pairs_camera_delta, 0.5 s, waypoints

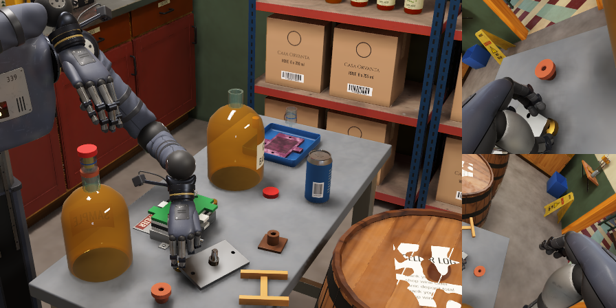R -261 -80 1267, 0 88 47, 68 35 -64, 96, tips 15 -12 123, 21 106 124, 4 106 125, -13 107 122, -28 104 102. L -127 248 1539, 0 88 48, -9 -47 88, 35, tips 15 -22 124, 23 -73 125, 6 -71 125, -10 -40 66, -21 -39 60. Camera 987, 0 -88 -47

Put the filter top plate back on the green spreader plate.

R: position x=+0 y=+0 z=+0 | L: position x=+13 y=-35 z=-18 rotation rx=+1.6 ry=-7.0 rz=-3.6 grip=+61 thumb thumb_x=+0 thumb_y=+34 thumb_z=-1 index index_x=+0 index_y=-32 index_z=-1 middle middle_x=+0 middle_y=-34 middle_z=+0 ring ring_x=+0 ring_y=+0 ring_z=+0 little little_x=+0 little_y=+1 little_z=+0
